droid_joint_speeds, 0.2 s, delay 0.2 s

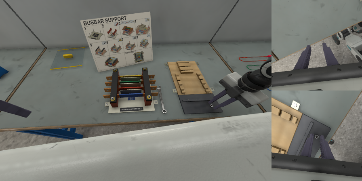R joints 62 103 -77 128 86 -75 -76, 275 -433 26, 0 0 -100, -97 -23 0, 22. L joints 132 91 -119 128 -82 101 15, 310 390 141, 0 0 -100, -39 -92 0, 41. Torso joints 322. Base. Camera 138 -9 468, 52 -7 -85, -14 -99 0

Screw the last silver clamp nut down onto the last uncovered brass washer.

[-0.04, -0.02, -0.04, -0.02, -0.05, 0.06, 0.01, 0.83, 0.00, 0.00, 0.00, 0.00, 0.00, 0.00, 0.00, 0.68, 0.000, 0.000, 0.000, 0.00]
